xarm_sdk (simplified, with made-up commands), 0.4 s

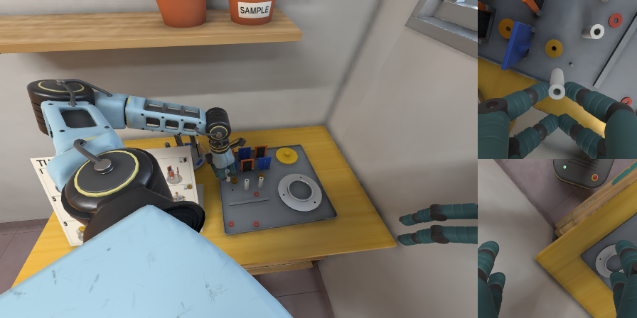R 402 -99 1161, 0 0 -100, -29 96 0, 112, tips 19 -66 131, 19 66 131, -19 66 131, -19 -66 131. L 312 391 926, 0 0 -100, -14 -99 0, 10, tips 19 13 131, 19 -14 131, -19 -5 128, -19 7 128. Base. Head 49 50. Camera 103 60 1468, 42 49 -77, 76 -65 0
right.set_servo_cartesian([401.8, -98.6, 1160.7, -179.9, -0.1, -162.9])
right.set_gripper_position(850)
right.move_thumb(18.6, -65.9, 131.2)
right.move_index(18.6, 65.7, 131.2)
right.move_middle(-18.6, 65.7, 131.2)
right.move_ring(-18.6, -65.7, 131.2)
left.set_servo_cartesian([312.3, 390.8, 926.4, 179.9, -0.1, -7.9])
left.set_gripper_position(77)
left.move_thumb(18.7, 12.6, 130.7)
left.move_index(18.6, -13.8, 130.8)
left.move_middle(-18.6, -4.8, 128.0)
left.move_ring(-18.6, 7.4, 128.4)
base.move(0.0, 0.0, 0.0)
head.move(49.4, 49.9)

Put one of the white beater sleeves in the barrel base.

right.set_servo_cartesian([401.7, -98.1, 1161.0, -179.9, -0.1, -162.9])
left.set_servo_cartesian([303.8, 507.1, 977.8, 180.0, 0.3, -3.7])
left.set_gripper_position(0)
left.move_thumb(18.7, 4.5, 127.4)
left.move_index(18.6, 0.4, 125.5)
left.move_middle(-18.6, 1.5, 125.1)
left.move_ring(-18.6, 1.0, 125.7)
head.move(49.3, 49.9)
